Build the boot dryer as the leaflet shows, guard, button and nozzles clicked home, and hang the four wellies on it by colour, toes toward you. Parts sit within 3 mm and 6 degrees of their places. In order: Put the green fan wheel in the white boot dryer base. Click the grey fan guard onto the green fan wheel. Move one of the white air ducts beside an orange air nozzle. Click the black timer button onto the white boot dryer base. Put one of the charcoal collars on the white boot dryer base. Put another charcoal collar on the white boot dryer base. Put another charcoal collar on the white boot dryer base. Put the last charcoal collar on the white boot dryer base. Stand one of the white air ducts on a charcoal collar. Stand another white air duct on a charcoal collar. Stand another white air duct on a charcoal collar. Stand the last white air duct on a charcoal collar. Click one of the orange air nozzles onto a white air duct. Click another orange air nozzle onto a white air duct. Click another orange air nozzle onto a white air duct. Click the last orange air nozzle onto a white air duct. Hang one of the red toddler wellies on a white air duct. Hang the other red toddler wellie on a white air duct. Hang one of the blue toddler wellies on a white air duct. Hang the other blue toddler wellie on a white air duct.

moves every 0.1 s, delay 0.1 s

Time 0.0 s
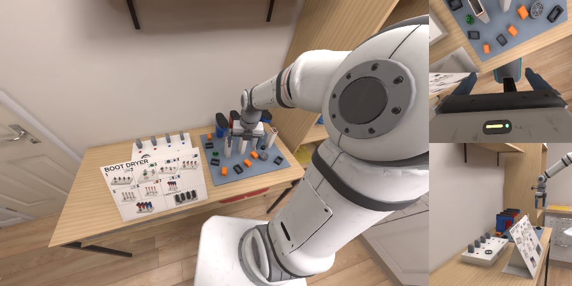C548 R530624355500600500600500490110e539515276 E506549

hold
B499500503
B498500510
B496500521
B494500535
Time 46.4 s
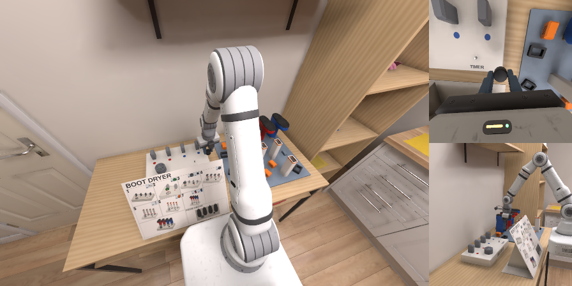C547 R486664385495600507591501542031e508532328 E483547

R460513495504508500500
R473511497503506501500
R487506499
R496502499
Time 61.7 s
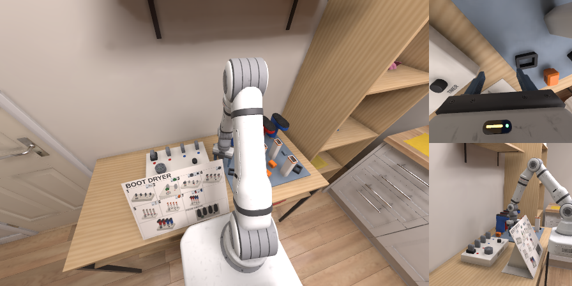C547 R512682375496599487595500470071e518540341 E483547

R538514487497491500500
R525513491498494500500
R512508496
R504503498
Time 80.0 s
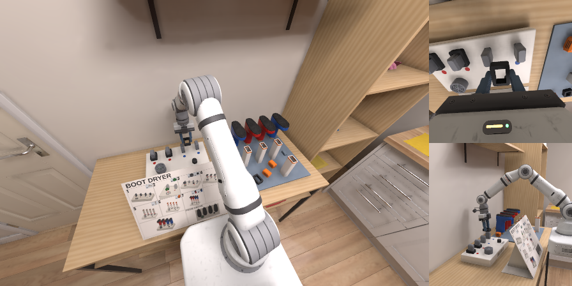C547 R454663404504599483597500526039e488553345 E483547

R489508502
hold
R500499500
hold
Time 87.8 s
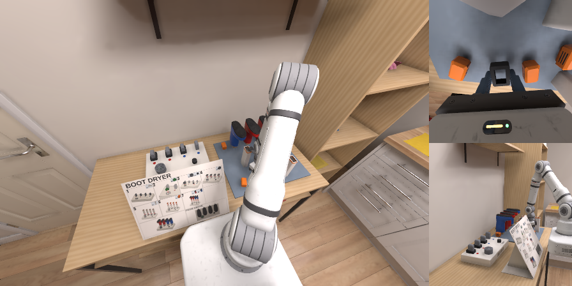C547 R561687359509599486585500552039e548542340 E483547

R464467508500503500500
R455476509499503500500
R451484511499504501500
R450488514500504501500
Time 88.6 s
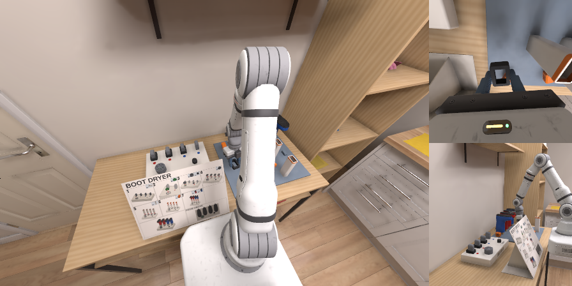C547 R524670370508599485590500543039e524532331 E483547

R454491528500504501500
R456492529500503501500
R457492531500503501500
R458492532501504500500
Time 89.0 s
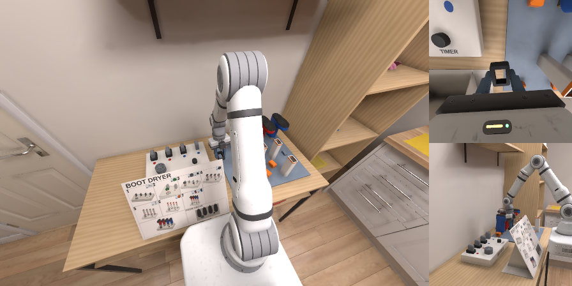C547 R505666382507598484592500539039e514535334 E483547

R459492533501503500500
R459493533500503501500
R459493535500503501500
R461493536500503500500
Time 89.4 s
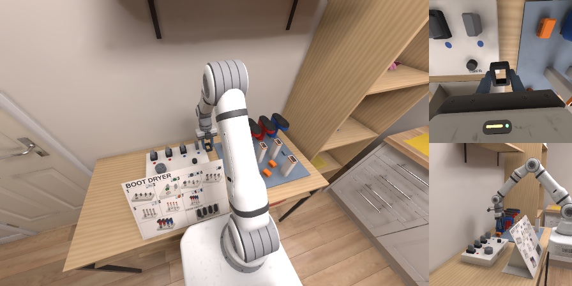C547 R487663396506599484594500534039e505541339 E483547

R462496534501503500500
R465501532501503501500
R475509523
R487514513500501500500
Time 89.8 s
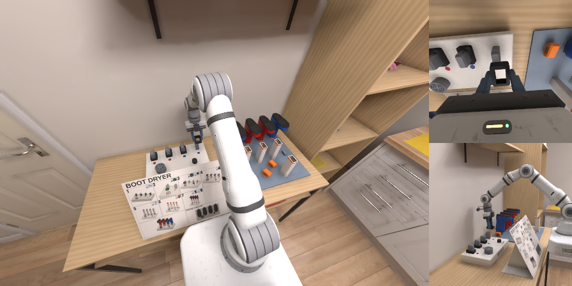C547 R471662410505599484595500530039e498550347 E483547

R496511505
hold
hold
R500499499
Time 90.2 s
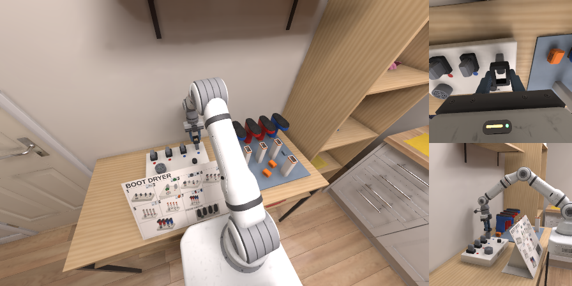C547 R469666412505599484596500530039e495556350 E483547

hold
hold
R500505500
R500510500
R500514500
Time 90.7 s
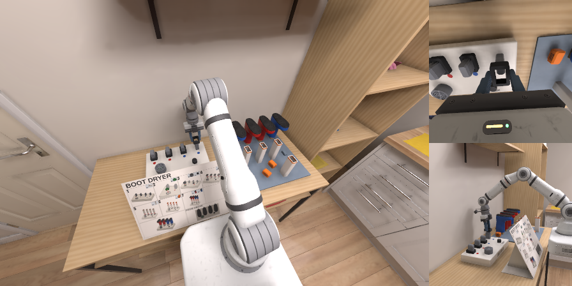C547 R469668412505599484596500530039e495556350 E483547

R500515500
R501519499
R500522500
R500522500
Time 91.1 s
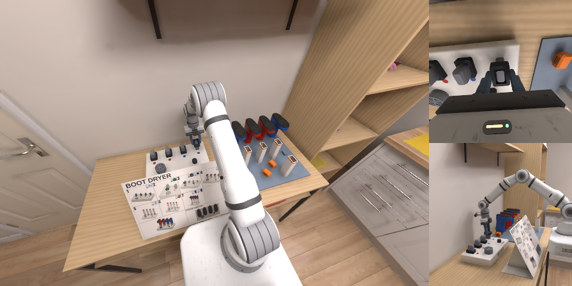C547 R469675412505599484596500530039e494559352 E483547

R500520500
R500514500
R500509500
R500504500
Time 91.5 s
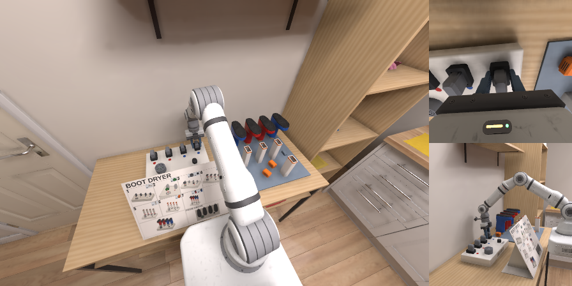C547 R469682412505599484596500530039e493564355 E483547

hold
hold
R500500499500500500513
hold
hold
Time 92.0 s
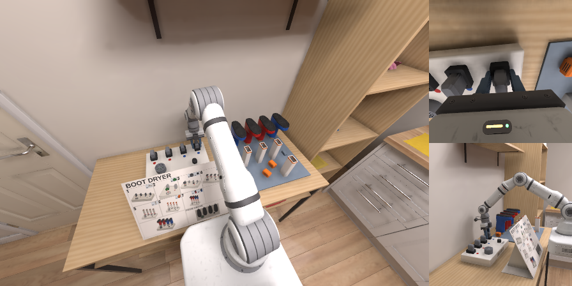C547 R469683412505599484596500530041e493565356 E483547

hold
hold
hold
R501487500
R501474500500500500492
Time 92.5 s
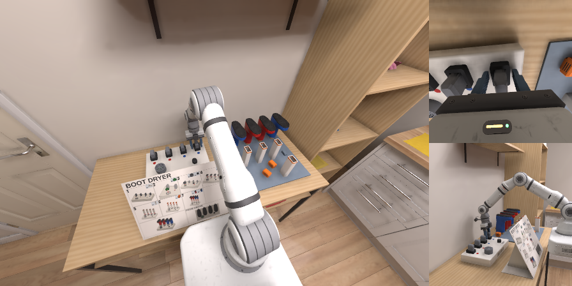C547 R469683412505599484596500530052e493565355 E483547

R502460499
R505452498
R510448497501500501500
R515449495
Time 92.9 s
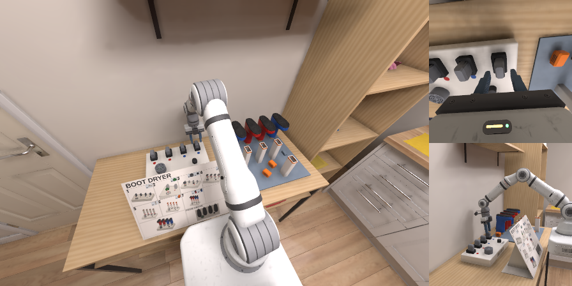C547 R470668411505599484596500530044e496556350 E483547

R523453492501500500500
R530460490502500500500
R538469487502500501500
R544477485502500501500
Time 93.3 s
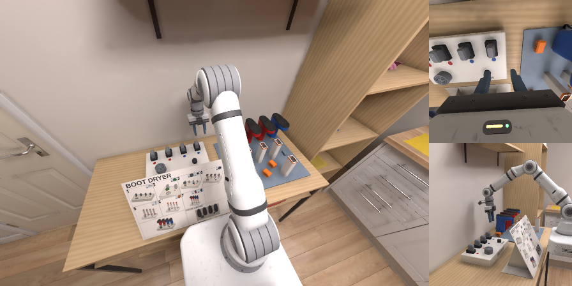C547 R479648408504599487595500530044e503542340 E483547

R548486485502500500500
R550493484503500500500
R550499483503500501500
R550503484503500501500
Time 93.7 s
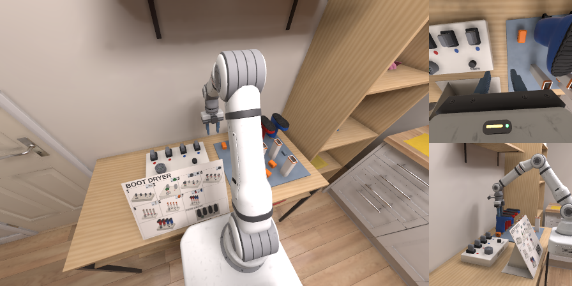C547 R499641402503600491596500530044e514532331 E483547

R550507484503500500500
R549510484503500500500
R549512484503500500500
R549514484503500500500
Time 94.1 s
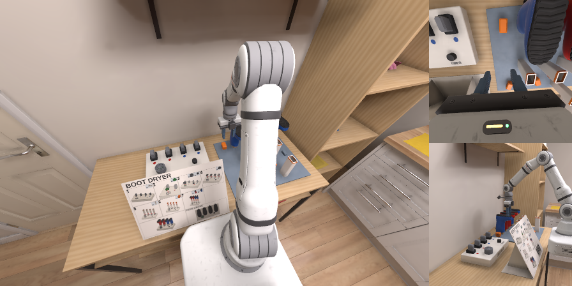C547 R520644395501600495596500530044e523528325 E483547

R547516485502500500500
R544517486502500501500
R534517489502500500500
R522515492
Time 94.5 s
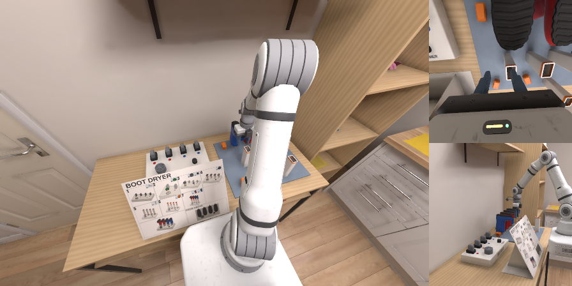C547 R540651389500600499595500530044e532527323 E483547

R510509496
R503503499500500500500
hold
hold
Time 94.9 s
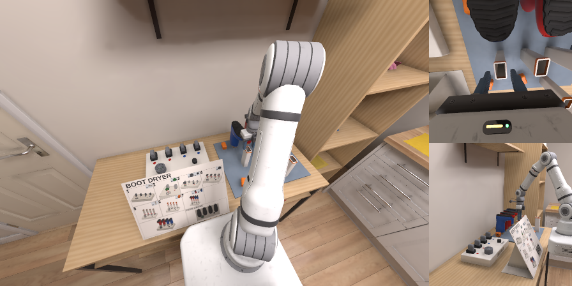C547 R546655387500600500595500530044e535528324 E483547

R500508501
R500516501
R500520500
R500520500
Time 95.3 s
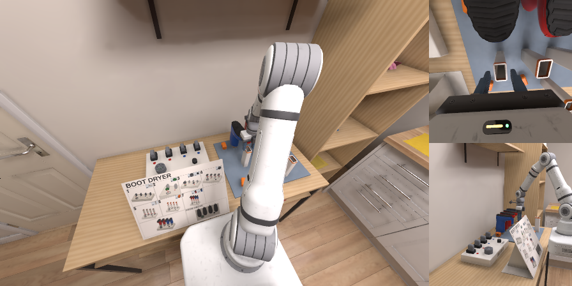C547 R547658387500600500595500530044e535530327 E483547

R500519500
R500517500
R500510500
hold
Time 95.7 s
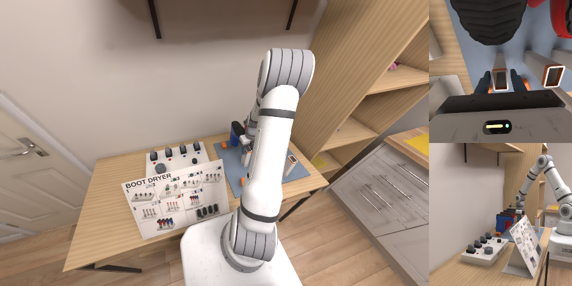C547 R546666387500600500595500530044e536533332 E483547

hold
R500500499500500500481
R500500500
hold
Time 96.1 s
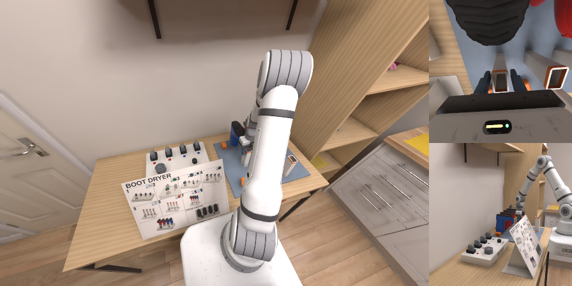C547 R546667387500600500595500530044e536534333 E483547

hold
hold
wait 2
R500500500501500500495
hold
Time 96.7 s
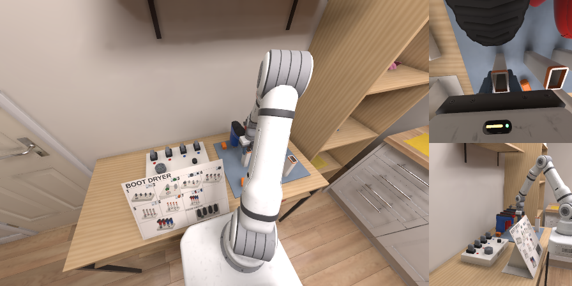C547 R546667387500600500595500530029e536534333 E483547

R500500500500500500500
hold
hold
hold
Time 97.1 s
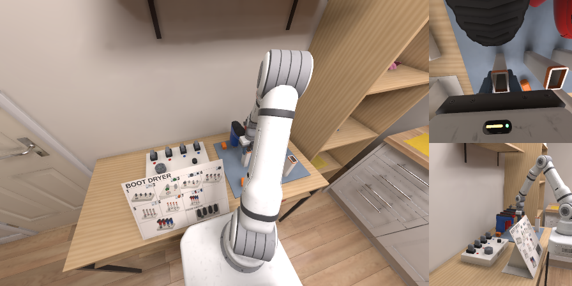C547 R546667387500600500595500530029e536534333 E483547

R500488499
R496476499
R480474500
R462480501
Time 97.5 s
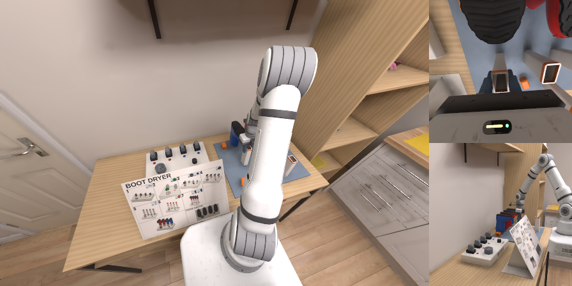C547 R545661387500600501596500530029e535531329 E483547

R451484502
R448484502
R447483502
R446484502
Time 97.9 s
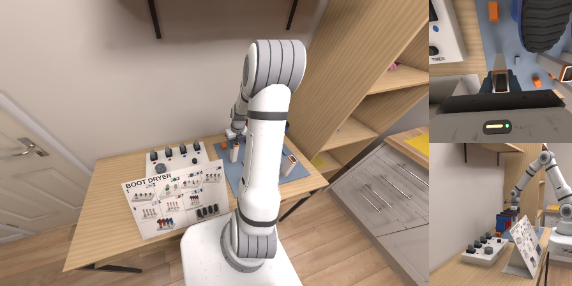C547 R524654388501600500595499530029e526527324 E483547

R446485502
R446485502
R446486502
R446487502
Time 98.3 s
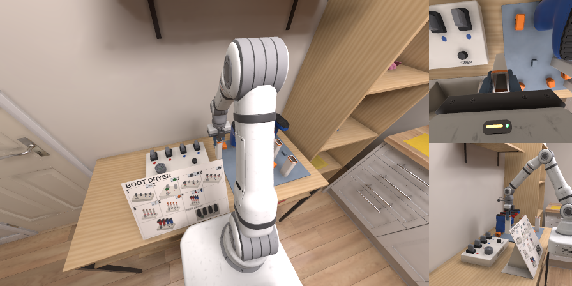C547 R501647388501600500595499530029e517526321 E483547

R446488502
R445489502
R445490502
R445490502
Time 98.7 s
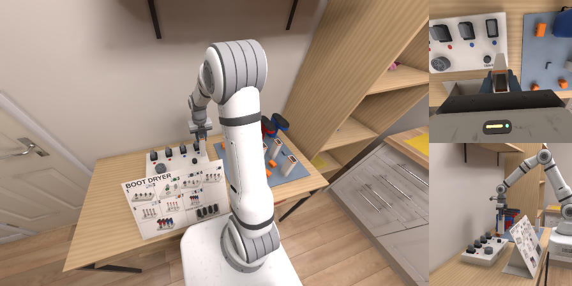C547 R478643389501600500595499530029e508527320 E483547

R446491502
R445492502
R445494502
R445494502
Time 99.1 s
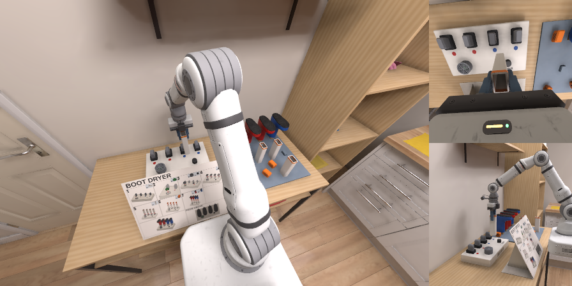C547 R454639390500600500595499530029e498531322 E483547

R445495502
R445496502
R445497502
R445498503
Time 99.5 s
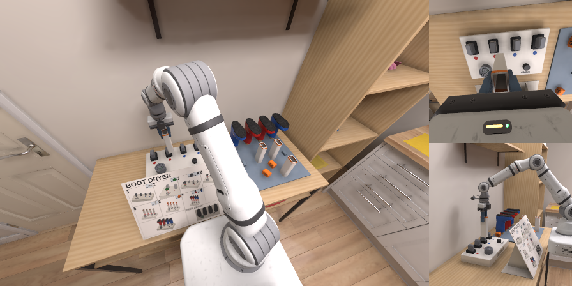C547 R431637390501600500596499530029e486537325 E483547

R445499502
R447500502
R458503501
R472506501
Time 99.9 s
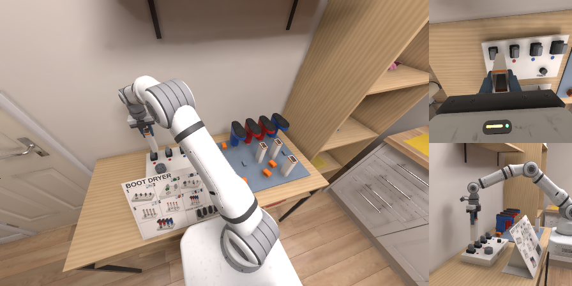C547 R408637391500600500595499530029e473548328 E483547

R487505501
hold
hold
hold
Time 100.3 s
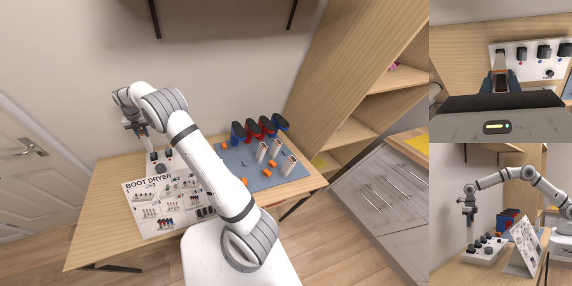C547 R403639391500600500595500530029e468554330 E483547

hold
R500505500
R501510500
R501511500
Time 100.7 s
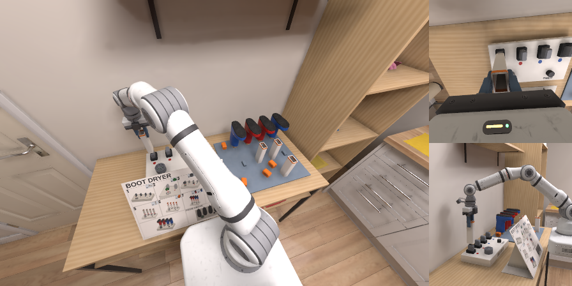C547 R403640391500600500595500530029e468554330 E483547

R500510500
R500513499
R500517499
R500517500
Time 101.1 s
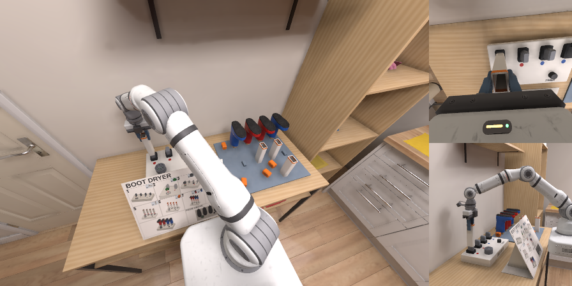C547 R403646391500600500595500530029e467555331 E483547

R500514500
R500510500
R500507500
hold
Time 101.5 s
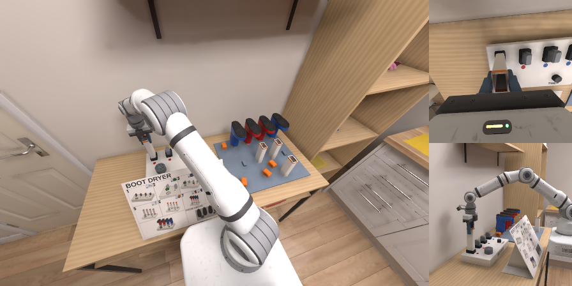C547 R403651391500600500595500530029e466557332 E483547

hold
R501500500500500500512
hold
hold
hold
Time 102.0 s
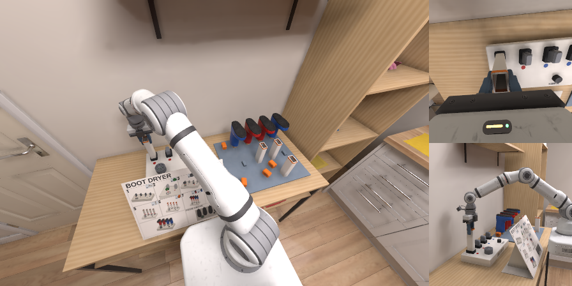C547 R403652391500600500595500530034e466558332 E483547

hold
hold
R500487499
R500472499
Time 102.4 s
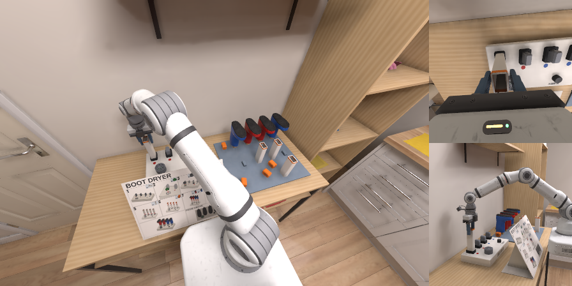C547 R403652391500600500595500530041e466558332 E483547

R502456500
R507449500500500500503
R519450500
R532456500
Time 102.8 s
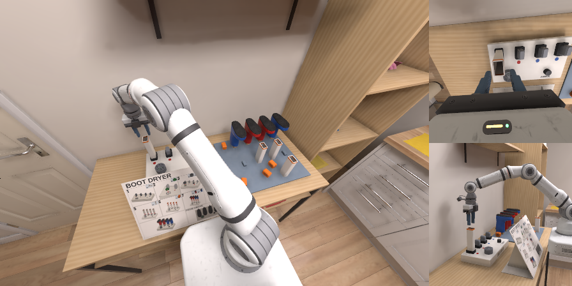C547 R405633391500600500595500530041e469552329 E483547

R544468500
R552480501
R555491501
R557497501
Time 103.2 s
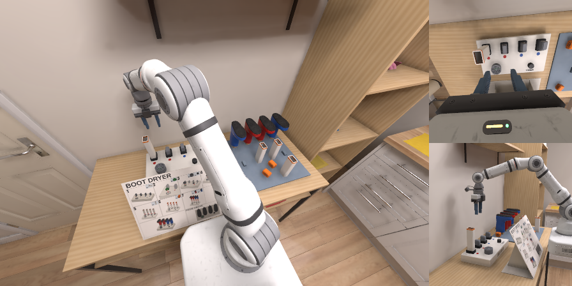C547 R424621392500600500595500530044e482539324 E483547

R557502500
R557504500
R556506500
R556506501
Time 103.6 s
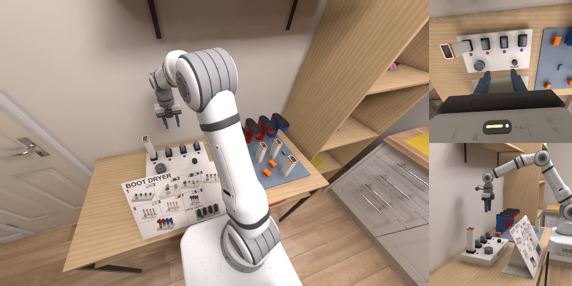C547 R449622392500600500595500530044e495530320 E483547

R556507501
R557508501
R556509501
R556510500
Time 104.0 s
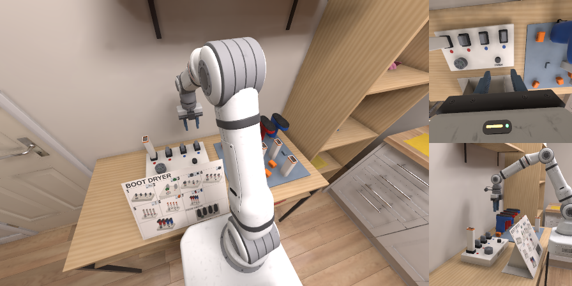C547 R473625393500600500595500530044e506526317 E483547

R556511500
R556512500
R555513501
R555514501
